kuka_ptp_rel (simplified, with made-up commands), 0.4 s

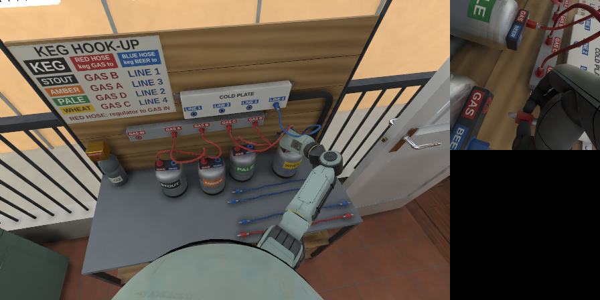R joints 44 28 70 69 -67 -147, 727 -345 267, 87 -30 -38, 34 94 6, 6, tips 22 37 129, 24 70 131, 8 54 75, -13 52 67. Torso joints 699. Base. Camera 106 -7 953, 63 -5 -78, -9 -100 0

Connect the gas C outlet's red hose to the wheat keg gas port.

PTP_REL {A1 -0.08, A2 1.18, A3 -5.39, A4 -0.41, A5 0.14, A6 -0.42}
GRIP(0.0)
